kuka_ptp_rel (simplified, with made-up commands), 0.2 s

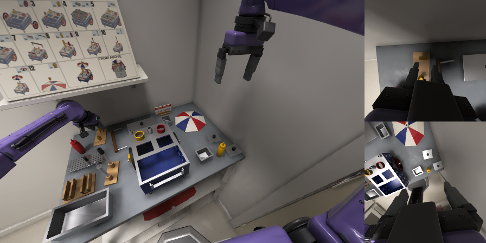R joints 169 14 15 74 122 122 148, 478 -260 406, 0 0 -100, 0 -100 0, 94. L joints 98 46 77 66 -72 -73 42, 704 354 76, 42 2 -91, -1 -100 -2, 34. Torso joints 671. Base. Head -12 43. Camera 132 -17 572, 71 -15 -68, -21 -98 0

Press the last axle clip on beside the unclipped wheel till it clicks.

R: PTP_REL {A1 0.18, A2 0.04, A3 -0.01, A4 0.17, A5 0.01, A6 -0.03, A7 0.04}
L: PTP_REL {A1 0.37, A2 -0.36, A3 -0.77, A4 -0.83, A5 1.07, A6 0.15, A7 0.11}
